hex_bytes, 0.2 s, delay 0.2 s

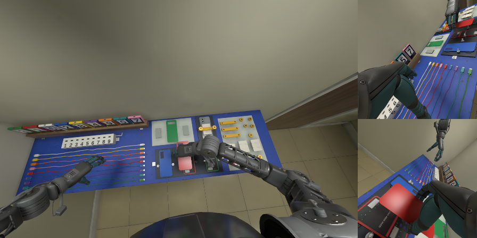R 29 721 68, -4 100 8, -99 -3 -12, 72, tips 15 3 125, 24 90 125, 6 89 126, -10 40 61. L -423 662 -27, 1 100 0, -44 0 -90, 96, tips 15 12 123, 21 -106 124, 4 -106 125, -13 -107 122. Base. Head -9 69. Camera 818, 0 93 36, 100 0 0

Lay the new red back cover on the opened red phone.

8587B78DB80080080068D800800800800800800800800800800800800800800800800800800000800800800800800800800800800800800800800800800800800
